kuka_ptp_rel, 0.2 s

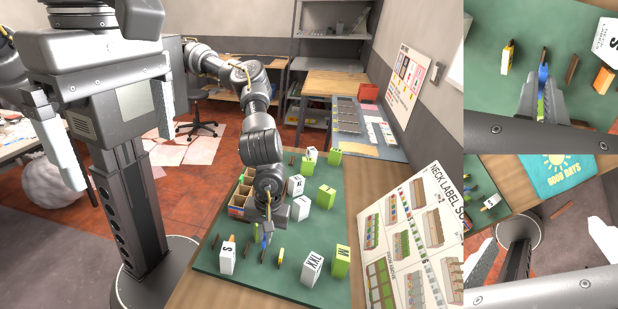R joints 148 27 -140 83 -84 50 125, 520 -362 513, 0 0 -100, 0 -100 0, 110. L joints 88 -18 -120 49 -65 17 84, 569 -56 95, 1 -1 -100, -98 -22 0, 8. Torso joints 799. Base. Camera 746 -505 648, -46 73 -51, 85 52 -1

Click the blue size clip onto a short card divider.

R: PTP_REL {A1 -0.13, A2 -0.08, A3 -0.01, A4 -0.11, A5 0.05, A6 0.00, A7 0.01}
L: PTP_REL {A1 3.33, A2 2.48, A3 1.64, A4 6.65, A5 -0.54, A6 -0.35, A7 3.19}
L: GRIP(0.0)
